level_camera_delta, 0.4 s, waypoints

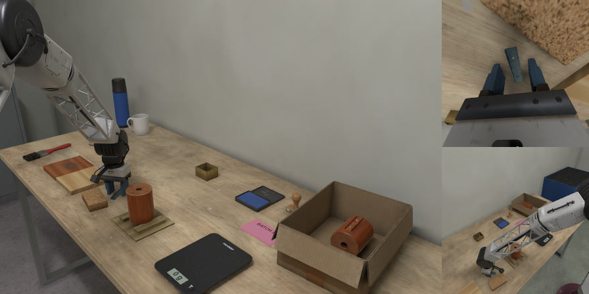R -387 669 1230, 0 100 0, -97 0 24, 46. Camera 686, -1 38 93, 100 2 0

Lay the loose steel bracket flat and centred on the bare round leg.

R500504500500500500464
